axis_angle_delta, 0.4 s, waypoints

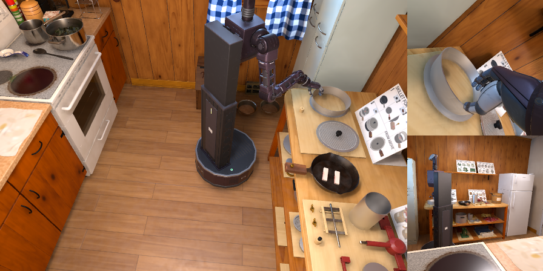R 457 -314 107, 16 -36 -92, 80 -49 33, 36, tips 13 15 104, 18 64 105, 4 64 105, -10 64 102, -23 65 92. Base. Camera -918 -1077 1352, 35 54 -77, 84 -54 0

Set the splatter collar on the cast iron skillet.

position: 0.1 0.9 -5.8; rotation: 0.26 -0.17 0.95 0.9; gripper: 3.6; thumb: 0.0 0.0 0.0; index: 0.0 0.0 0.0; middle: 0.0 0.0 0.0; ring: 0.0 0.0 0.0; little: 0.0 0.0 0.0
base: 0.0 0.0 0.0
